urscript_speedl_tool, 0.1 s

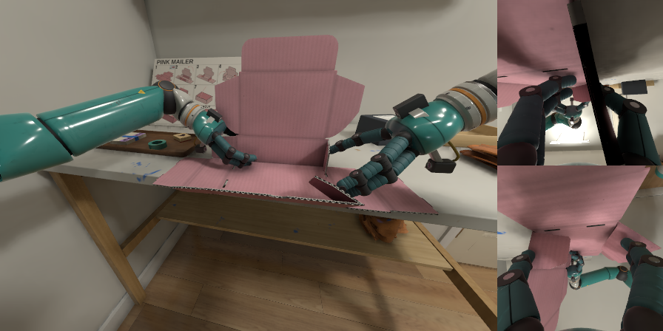R 164 139 264, -74 64 22, -28 0 -96, 126, tips 0 -78 143, 12 67 147, -12 79 144. L 5 163 361, 83 52 -21, 32 -13 94, 24, tips 0 25 145, 12 -13 143, -12 -19 146. Base. Head 12 28. Camera 988, 0 47 88, 100 0 0

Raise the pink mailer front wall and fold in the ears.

speedl(in_tool([-0.027, 0.005, 0.041, -0.12, -0.03, -0.12]), a=5) # right
rq_move(17) # right
set_thumb([0.000, 0.038, 0.008]) # right
set_index([0.000, -0.020, 0.006]) # right
set_middle([0.000, -0.043, 0.017]) # right
speedl(in_tool([0.000, 0.000, 0.000, 0.00, 0.00, 0.00]), a=5) # left
rq_move(204) # left
set_thumb([0.000, 0.000, 0.000]) # left
set_index([0.000, 0.000, 0.000]) # left
set_middle([0.000, 0.000, 0.000]) # left
set_base([0.000, 0.000, 0.00])
set_head([0.00, 0.00])
